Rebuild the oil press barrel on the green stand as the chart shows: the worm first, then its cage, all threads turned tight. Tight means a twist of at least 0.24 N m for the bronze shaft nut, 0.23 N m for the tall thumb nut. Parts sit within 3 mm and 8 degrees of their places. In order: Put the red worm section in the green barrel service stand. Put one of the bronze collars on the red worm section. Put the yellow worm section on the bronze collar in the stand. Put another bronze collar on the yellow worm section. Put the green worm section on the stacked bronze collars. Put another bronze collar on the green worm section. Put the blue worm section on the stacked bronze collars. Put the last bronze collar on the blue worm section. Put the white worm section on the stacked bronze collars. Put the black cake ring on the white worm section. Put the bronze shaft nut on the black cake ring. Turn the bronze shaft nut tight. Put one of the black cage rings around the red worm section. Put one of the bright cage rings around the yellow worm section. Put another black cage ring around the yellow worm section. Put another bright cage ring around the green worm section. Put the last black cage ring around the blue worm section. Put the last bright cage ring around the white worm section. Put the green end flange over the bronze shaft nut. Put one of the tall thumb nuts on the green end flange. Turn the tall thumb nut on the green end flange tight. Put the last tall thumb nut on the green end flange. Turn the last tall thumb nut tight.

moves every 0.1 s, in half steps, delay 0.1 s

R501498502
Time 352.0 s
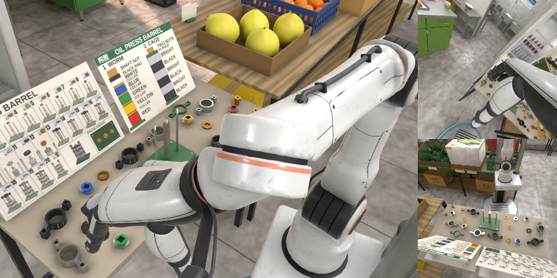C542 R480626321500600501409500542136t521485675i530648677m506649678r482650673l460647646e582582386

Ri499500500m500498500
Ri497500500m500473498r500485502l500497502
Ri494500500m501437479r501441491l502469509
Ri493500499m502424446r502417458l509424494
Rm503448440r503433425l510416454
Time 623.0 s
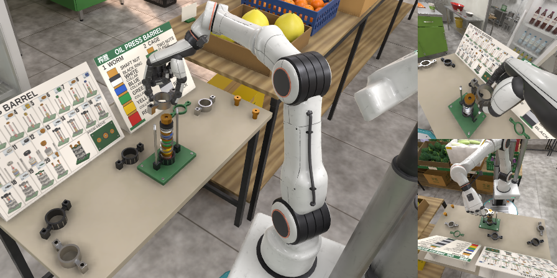C542 R474679490493594468402499519032t521529677i521601678m509564589r485560580l469559573e556608416

R516500455
R511502471
R506500484
hold
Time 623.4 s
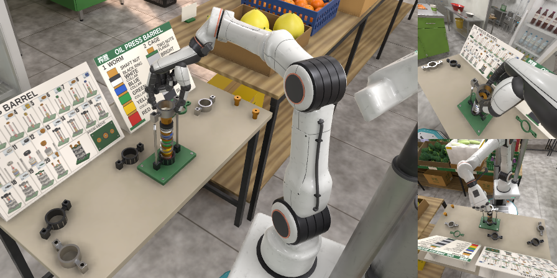C542 R477680482493594467402499519032t521529677i521601678m509564589r485560580l469559573e558606409

hold
hold
hold
hold
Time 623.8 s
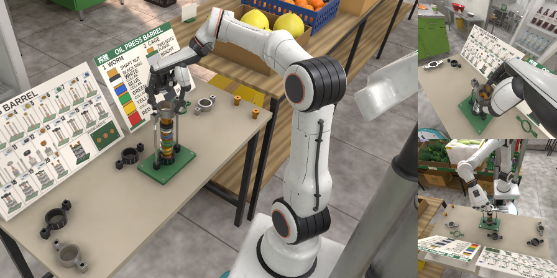C542 R477680482493594467402500519032t521529677i521601678m509564589r485560580l469559573e558606410

R504498498
hold
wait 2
R499502498499502498500
R499508498497502497500
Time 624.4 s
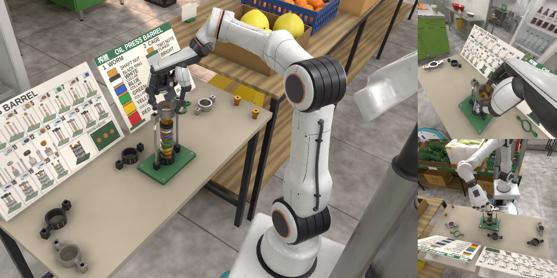C542 R477680482494594467402500519032t521529677i521601678m509564589r485560580l469559573e558606410

R501510497497502499500
R502508499
R502508499
R502512499
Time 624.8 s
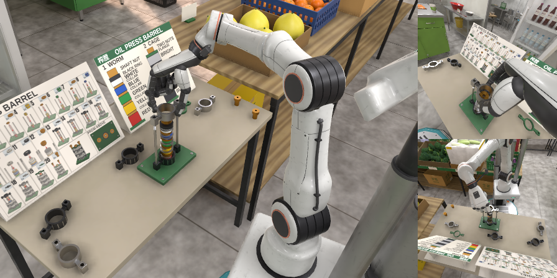C542 R477683482494594465402501520032t521529677i521601678m509564589r485560580l469559573e558607410

R502514499
R502512499
R502506499
hold
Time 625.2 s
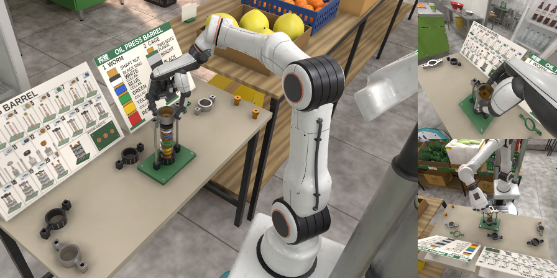C542 R477686482494594465402501520032t521529677i521601678m509564589r485560580l469559573e558607411

hold
R500504500
R500512500
R501514497
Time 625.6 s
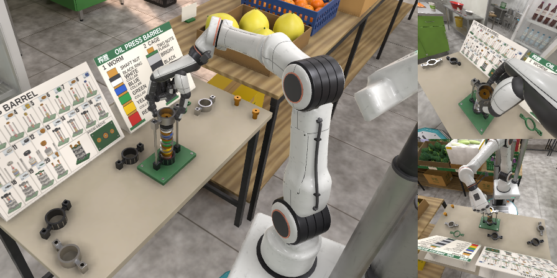C542 R477688482494594465402501520032t521529677i521601678m509564589r485560580l469559573e557607411

R501512497
R502512499500500500500
R502512499
hold
